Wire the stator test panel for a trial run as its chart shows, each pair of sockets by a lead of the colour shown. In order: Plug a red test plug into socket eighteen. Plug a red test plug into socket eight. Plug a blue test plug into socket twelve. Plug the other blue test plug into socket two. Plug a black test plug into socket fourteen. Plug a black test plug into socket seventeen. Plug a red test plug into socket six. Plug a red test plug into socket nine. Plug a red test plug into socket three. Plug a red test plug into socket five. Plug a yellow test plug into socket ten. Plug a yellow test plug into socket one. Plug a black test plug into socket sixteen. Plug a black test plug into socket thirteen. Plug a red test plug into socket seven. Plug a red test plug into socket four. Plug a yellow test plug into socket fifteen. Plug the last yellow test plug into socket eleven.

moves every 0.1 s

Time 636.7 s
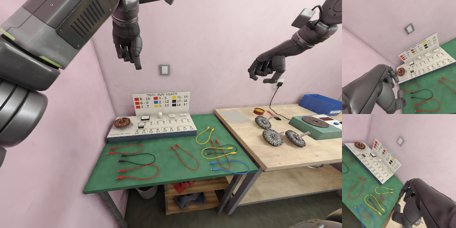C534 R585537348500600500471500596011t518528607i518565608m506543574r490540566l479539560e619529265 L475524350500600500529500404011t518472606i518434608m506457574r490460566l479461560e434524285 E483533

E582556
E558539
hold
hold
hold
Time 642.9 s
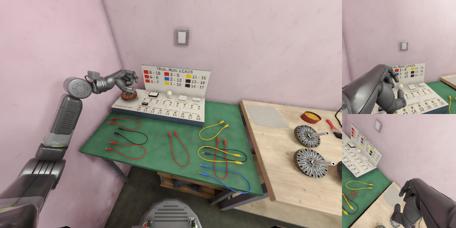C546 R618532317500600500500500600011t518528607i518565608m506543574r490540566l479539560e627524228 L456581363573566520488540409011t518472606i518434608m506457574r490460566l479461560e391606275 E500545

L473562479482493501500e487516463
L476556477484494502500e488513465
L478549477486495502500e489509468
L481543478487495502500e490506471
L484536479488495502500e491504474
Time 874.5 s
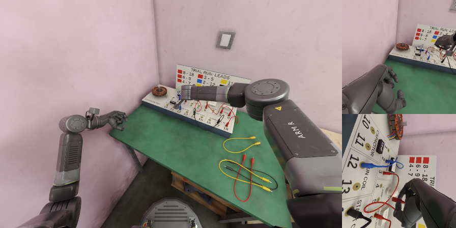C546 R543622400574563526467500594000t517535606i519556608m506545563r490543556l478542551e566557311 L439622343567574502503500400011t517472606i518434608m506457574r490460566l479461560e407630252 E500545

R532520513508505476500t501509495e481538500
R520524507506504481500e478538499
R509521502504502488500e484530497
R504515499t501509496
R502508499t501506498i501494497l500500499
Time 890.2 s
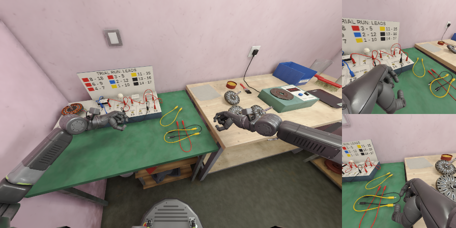C546 R555623342433574503504500600011t518528606i517566608m507543575r490540566l479539560e630568254 L439622344567574502503500400011t517472606i518434608m506457574r490460566l479461560e376605248 E500545

Le478463503
Le481464504
Le485467505
Le488469506
Le490472505
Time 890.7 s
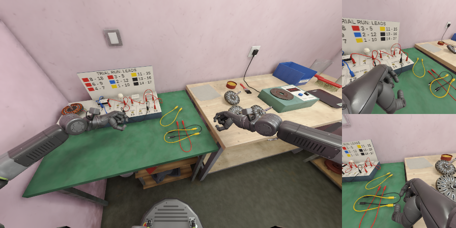C546 R555623342433574503504500600011t518528606i517566608m507543575r490540566l479539560e630568254 L439622344567574502503500400011t517472606i518434608m506457574r490460566l479461560e367588251 E500545

Le492474505
Le494477506
Le495478505
hold
hold
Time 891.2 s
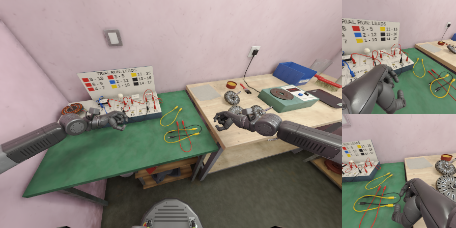C546 R555623342433574503504500600011t518528606i517566608m507543575r490540566l479539560e630568254 L439622344567574502503500400011t517472606i518434608m506457574r490460566l479461560e364578253 E500545

hold
hold
L509500501498499501500e503502508
L520501503497497503500e506506515
L533502506496496503500
L542503508496496503500
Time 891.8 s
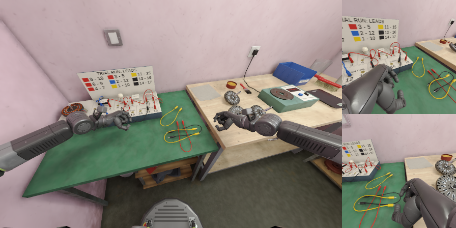C546 R555623342433574503504500600011t518528606i517566608m507543575r490540566l479539560e630568254 L446623345565576501506497400011t517472606i518434608m506457574r490460566l479461560e367580258 E500545

L553505510496496503500
L560508511496496503500
L564509512496496503500
L563510512496496503500
L565511511496496503500e553523542
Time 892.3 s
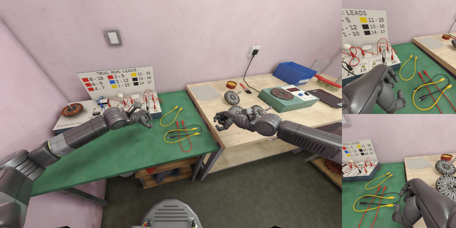C546 R555623342433574503504500600011t518528606i517566608m507543575r490540566l479539560e630568254 L474627350561579500513490401011t517472606i518434608m506457574r490460566l479461560e385595278 E500545

L563512510496495503500e555518538
L563513510496496503500e558515534
L563514510496496503500e561514530
L562516511496496502500e563511525
L561518511496496502500e565508520
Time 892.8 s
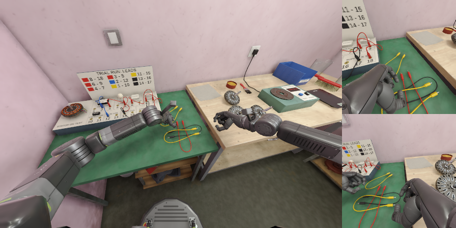C546 R555623342433574503504500600011t518528606i517566608m507543575r490540566l479539560e630568254 L506635355557582498520483404011t517472606i518434608m506457574r490460566l479461560e414603294 E500545

L560522510496496502500e565505515
L557525509496496502500e564503510
L547527507496495502500e557502505
L534525505497495502500
L519521503496496502500
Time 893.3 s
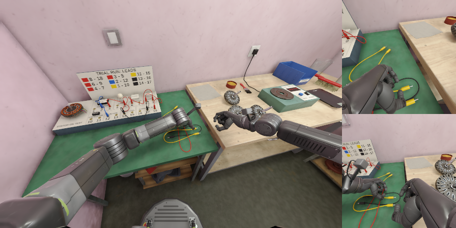C546 R554623342433574503504500600011t518528606i517566608m507543575r490540566l479539560e629568254 L531647360554584496528477407011t517472606i518434608m506457574r490460566l479461560e442604298 E500545

L508516501496496502500e519496501
L502510500e509493503
L499504500e502493504
L499501499
hold
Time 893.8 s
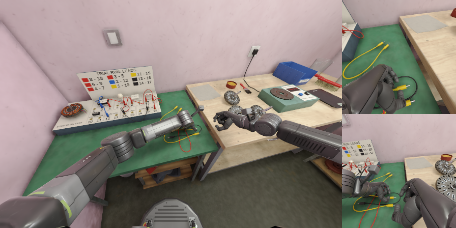C546 R554623342433574503504500600011t518528606i517566608m507543575r490540566l479539560e629568254 L533653360553585494532474409011t517472606i518434608m506457574r490460566l479461560e447602299 E500545

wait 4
L499498499
hold
hold
hold
L499505498500504499500
L500511497500508499500
L500513497
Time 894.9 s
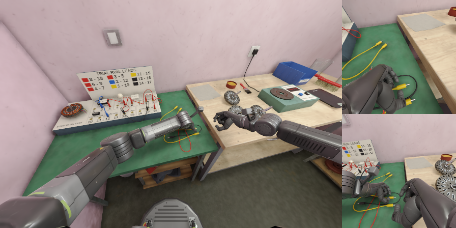C546 R554623342433574503504500600011t518528606i517566608m507543575r490540566l479539560e629568254 L534655360553584492527474407011t517472606i518434608m506457574r490460566l479461560e446603299 E500545

L500509499500503500500t500497500i500503500
L499506499t500495500i500504500
L500506498i500504501
L500506498i500504500
L500507497i500505500
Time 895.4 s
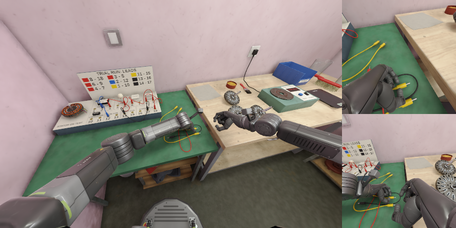C546 R554623342433574503504500600011t518528606i517566608m507543575r490540566l479539560e629568255 L534656360553585491525475406005t517467606i518437608m506457574r490460565l479461560e447603299 E500545

L500508497t500498500i500505500
Lt500498500i500505500
Lt500497500i500499500
hold
Lt500498500
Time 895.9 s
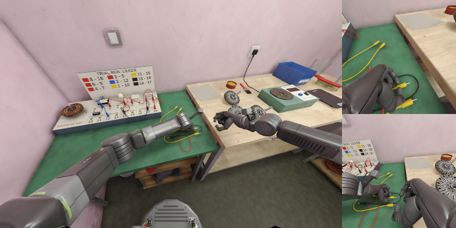C546 R554623342433574503504500600011t518528606i517566608m507543575r490540566l479539560e630568255 L534657361552585492525476406001t517464607i518440607m506457574r490460565l479461560e447603299 E500545

Lt500498500
Lt500498500
Lt500502500i499499501
Lt500499498i500503499m500500499r500499499l500500499
Lt501495496i501506498m500500497r500500497l501500497
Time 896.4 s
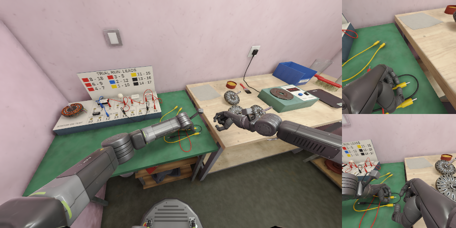C546 R555623342433574503504500600011t518528606i517566608m507543575r490540566l479539560e629568255 L534657361552585492525476406000t517464606i518440607m506457574r490460565l479461560e447603299 E500545

Lt501492495i501508496r500500497
Lm500500497r500500497l501500497
L501504496i501507497m500500497r500500497l501500497
L500498496m500500497r500500497
L499491495t501491495m500500497r500500497l500500498
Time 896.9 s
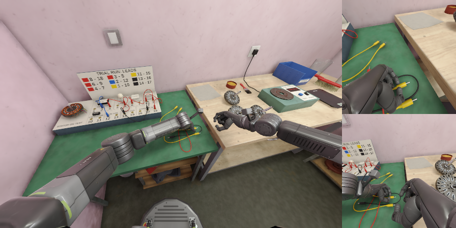C546 R554623342433574503504500600011t518528606i517566608m507543575r490540566l479539560e629568254 L534656360552585491525475406000t518464606i518441607m506456569r491460561l480461555e447603299 E500545

L497484496m500500497r500500497l500500498
L493478496499501501500
L486472494499504506500m500500497r499499498l500499498e487484510
L477468490499507510500
L464467487499508513500
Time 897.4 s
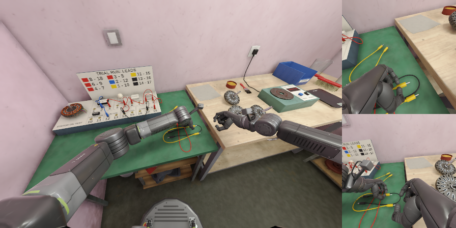C546 R554623342433574503504500600011t518528606i517566608m507543575r490540566l479539560e629568254 L528646357546588488522475406000t518464606i518441607m506456564r490460557l479460552e441598302 E500545

L455469483498508513500i502508496m500499498r500498499l500499499
L449473481499508514500
L446477480499509514500e459482502
L445482480499509514500e460481500
L444485480499509514500e460482497
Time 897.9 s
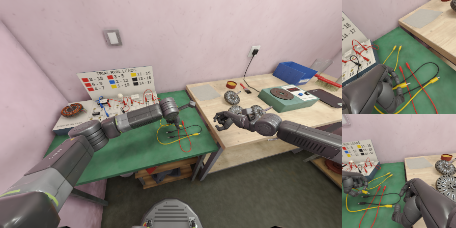C546 R554623342433574503504500600011t518528606i517566608m507543575r490540566l479539560e629568254 L504634349523596482514479403000t518464606i519441607m506455563r490458556l478459551e422590304 E500545

L444488480500508514500e461485494
L444489480500508514500e461486491
L443490480500508514500e460485488
L443491481501508513500e462485486
L442493482501509514500e460485483
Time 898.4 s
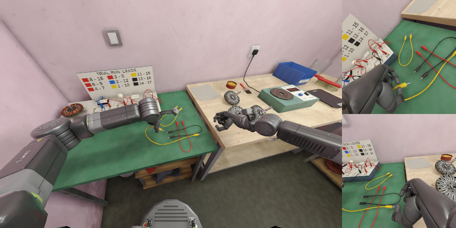C546 R555623342433574503504500600011t518528606i517566608m507543575r490540566l479539560e630568254 L476629340498598482506482402000t518464606i519441607m506455563r490458556l478459551e402583299 E500545

L443495482501509514500e462486480
L443495483501508513500e463486477
L443495484502508513500e462486473
L443496484503508513500e463486470
L442496485503508513500
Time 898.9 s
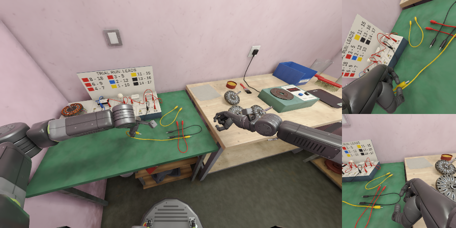C546 R555623342433574503504500600011t518528606i517566608m507543575r490540566l479539560e630568254 L447627332473596488495486401000t518464606i519441607m506455563r490458556l478459551e383576287 E500545

L442497486503508513500
L442498488503508513500
L442498489503508513500
L442498492504508513500
L441498496505508513500
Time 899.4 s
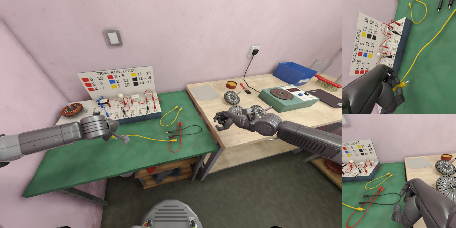C546 R555623342433574503504500600011t518528606i517566608m507543575r490540566l479539560e630568254 L417626327452588498484489402000t517464606i519441607m506455563r490458556l478459551e368570266 E500545

L442499500505508513500
L442499505505508513500
L444498513505508512500
L448498523506508512500
L453499532506508512500
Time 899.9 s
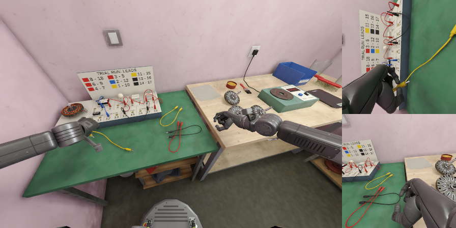C546 R555623342433574503504500600011t518528606i517566608m507543575r490540566l479539560e630568255 L389625333435575514472493404000t517464606i519441607m506455563r490458556l478459551e361565248 E500545

L461500542506508512500
L470500549507508512500t502491495i500508496r500499499l500499499e504504517
L478500554507508512500e508506528
L482500555508508512500
L484502552508508511500
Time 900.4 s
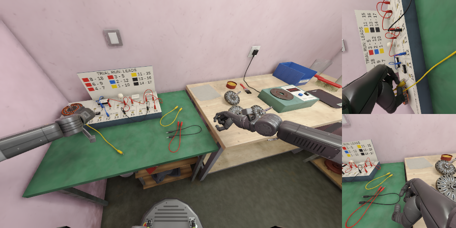C546 R555623342433575503504500600011t518528606i517566608m507543575r490540566l479539560e630568254 L373624357424558530461497408000t518464606i518441607m506455563r490457555l478458551e363567257 E500545

L484506543508509511500
L484511531508509511500
L488514519507507509500
L494514509
L498510504502502501500
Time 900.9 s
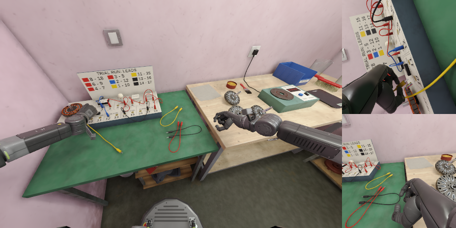C546 R555623342433575503504500600011t518528606i517566608m507543575r490540566l479539560e630568254 L366629372421542545450499413000t519464606i518441607m506455563r490457555l478458551e367573263 E500545

L500505501
hold
L501500499
hold
hold
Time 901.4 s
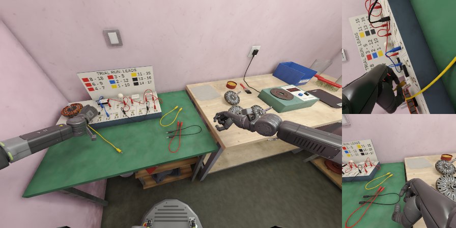C546 R555623342433574503504500600011t518528606i517566608m507543575r490540566l479539560e630568254 L366631372421541546450500414000t519464606i518441607m506455563r490457555l478458551e367574264 E500545

hold
hold
hold
L501499500
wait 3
L501500499502500505500
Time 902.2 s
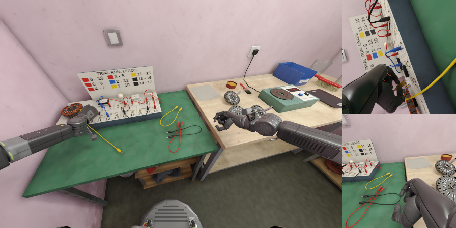C546 R555623342433574503504500600011t518528606i517566608m507543575r490540566l479539560e630568254 L366631372421541546450500413000t519464606i518441607m506455563r490457555l478458551e368574264 E500545

L502501499503500509500
L502502499503500511500
L501501500503500512500
L501501500503500513500
L502502499503500512500
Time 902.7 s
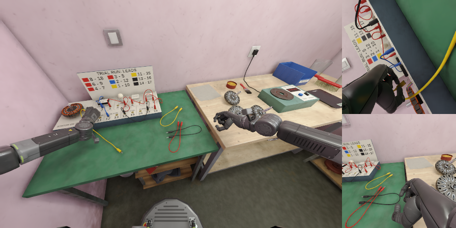C546 R555623342433574503504500600011t518528606i517566608m507543575r490540566l479539560e630568254 L367632373415522547450495413000t519464606i518441607m506455563r490457555l478458551e369578266 E500545

L502501499503500512500
L501502499503500512500
L501502500503500512500
L501502500503500511500e506505508
L501504499502500507500
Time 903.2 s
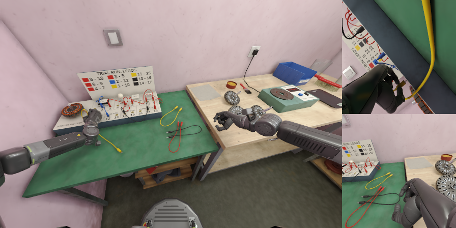C546 R555623342433574503504500600011t518528606i517566608m507543575r490540566l479539560e630568254 L367632373412503548452489413000t519464606i518441607m506455563r490457555l478458551e372582269 E500545

L500505499
L500505499500500501500
L500503499499500499500
L500502499496500494500
L499501499493500487500
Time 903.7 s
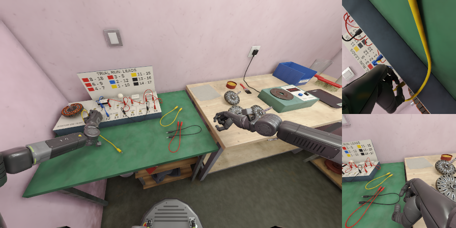C546 R555623342433574503504500600011t518528606i517566608m507543575r490540566l479539560e630568254 L367635372413508548452489413000t518464606i518441607m506455563r490457555l478458551e372582269 E500545

L499499500492500484500
L499498500492500485500
L500499500495500490500
L500499500498500495500t500491495
L501500500499500498500
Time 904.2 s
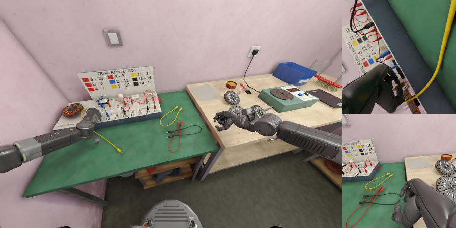C546 R555623342433574503504500600011t518528606i517566608m507543575r490540566l479539560e630568254 L367635373416527546450490414000t518464606i518441608m506455563r490457555l478458551e370578267 E500545

hold
L500500499
hold
hold
L499501499t501489494i502511493
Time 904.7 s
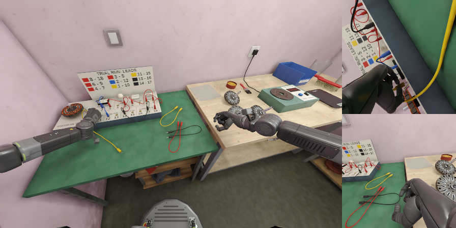C546 R555623342433574503504500600011t518528606i517566608m507543575r490540566l479539560e630568254 L367635373416528546450490414000t518464606i518441608m506455563r490457555l478458551e370578267 E500545

L499503498t501488494
L499506498
L499509498
L499509498t502490495i502508497
L500507499
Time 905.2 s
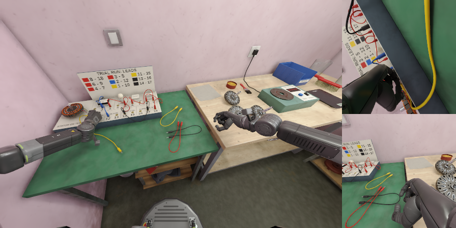C546 R555623342433574503504500600011t518528606i517566608m507543575r490540566l479539560e630568254 L367639372416528546450489414000t518458604i520447605m506455562r490457555l478458551e371579267 E500545

L500504499t500503503i499498504m500501512r500503511l501503509
L500501499t499499502i498502503
Lt499501501i498500502
Lt501495498i501504498m500499501r500500501l500500501
L502498498499500498500t501494496i501505496m500500498l500500499
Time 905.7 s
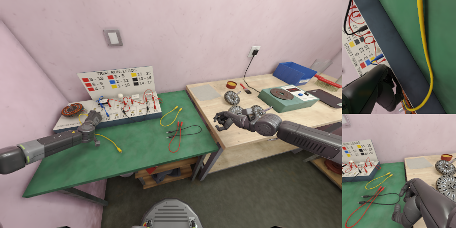C546 R555623342433574503504500600011t518528606i517566608m507543575r490540566l479539560e630568254 L367640372416528546450489414000t517458606i519447608m507456573r490460566l479461559e371580267 E500545

L507495493496500493500t501500498i500500498m500500499
L514492487493501487500t500509500i499492500m500500501l500500501
L523491481490501481500t500513502i498487501r500500501
L528491476488502477500t500512502
L532493474486502475500
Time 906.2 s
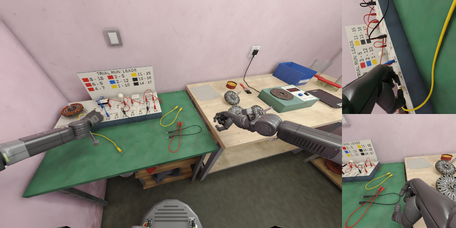C546 R555623342433574503504500600011t518528606i517566608m507543575r490540566l479539560e630568254 L377638363429557541445491417010t518471607i517435608m507456574r490460566l478461560e367573262 E500545

L532495473485502475500
L532497473485501475500t500500499
L531498473485501476500
L532499473484502475500
L532500474484502475500
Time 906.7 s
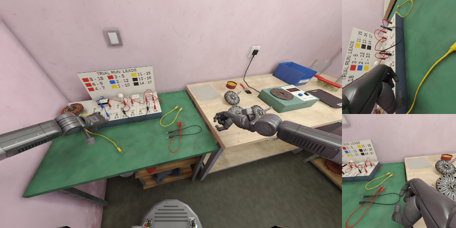C546 R555623342433574503504500600011t518528606i517566608m507543575r490540566l479539560e630568254 L394638350460589523440494420011t518471606i517434608m507456574r490460566l478461560e363566256 E500545

L532502474484501476500
L532504474484501476500
L531506474483502476500
L530507474483502476500
L531511474483502476500
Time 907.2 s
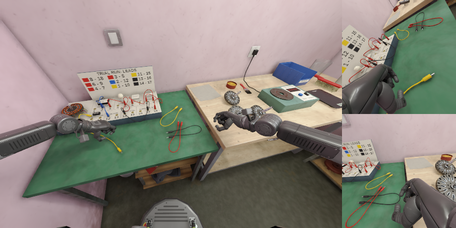C546 R555623342433574503504500600011t518528606i517566608m507543575r490540566l479539560e630568254 L410642336499600497436497424011t518471606i517434608m507456574r490460566l478461560e363566254 E500545

L530515476482501476500
L527520478482501477500e505512511
L522523482483501478500e507515515
L514521489485501481500
L507516495488501485500
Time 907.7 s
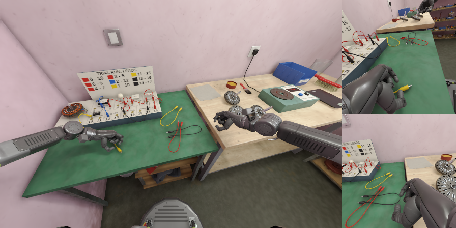C546 R555623342433574503504500600011t518528606i517566608m507543575r490540566l479539560e630568254 L422651326533589470433499425011t518471606i517434608m507456574r490460566l478461560e365572260 E500545

L503508498
L501504499498500497500
L501501499
hold
hold
hold
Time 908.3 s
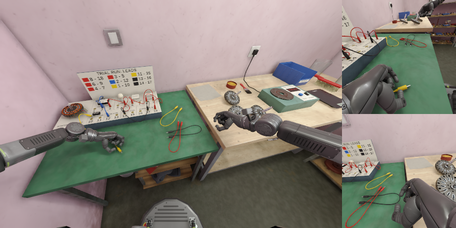C546 R555623342433574503504500600011t518528606i517566608m507543575r490540566l479539560e630568254 L423653326537587466433500426011t518471606i517434608m507456574r490460566l478461560e366575262 E500545

L500506499
L501512498
L501513497
L501509498t500498500i501503500
L500505499t500495500i501505500
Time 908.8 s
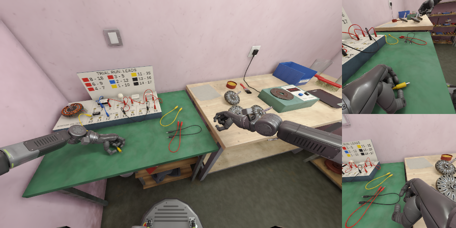C546 R555623342433574503504500600011t518528606i517566608m507543575r490540566l479539560e630568254 L423657325537587467433500426010t518471606i518435608m507456574r490460566l478461560e367577262 E500545

hold
L500501500i500505500
L500502499i500505500
Lt499499500i500505500
L499503499t499498500i500505500
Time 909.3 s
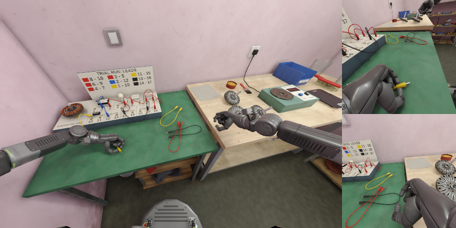C546 R555623342433574503504500600011t518528606i517566608m507543575r490540566l479539560e630568254 L423658325537587467433500426002t518467606i518442608m507456574r490460566l478461560e367577263 E500545

Lt499500500i500501500
L499503499500500500500t500497498i501503498m500500498r500499498l501500498
Lt500493496i501506496m500500497r500500497
Lt500492496i501507496m500500497l501500497
Lt500492497i501508497m500500497r500500497
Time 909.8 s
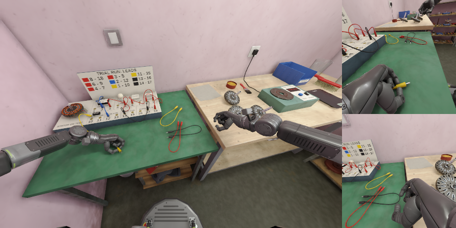C546 R555623342433574503504500600011t518528606i517566608m507543575r490540566l479539560e630568254 L423658325537587467433500425000t518465605i519444606m507456571r490460563l479461557e367577263 E500545

L499501499m500500497r500500497l501500497
L499497499m500500497r500500497
L499492499m500500497r500500497l500500498
L500485499m500500497r500500497l500500498
L500478499501501501500t500495498i501505498m500500497l500500498
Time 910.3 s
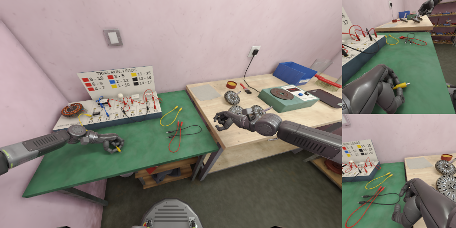C546 R555623342433574503504500600011t518528606i517566608m507543575r490540566l479539560e630568254 L423655325537587467433500425000t518465606i519444607m507456566r491460559l479461554e367576261 E500545

L501469499504504505500t500497499i500503499m500500497r499499498l500499498
L501460500509508509500m500499498
L501452500512511511500i501504497l500499499
L501446500514512513500t501495498i501505497r500498499l500499499e492474486
L501443499515513513500t501494497i501506496
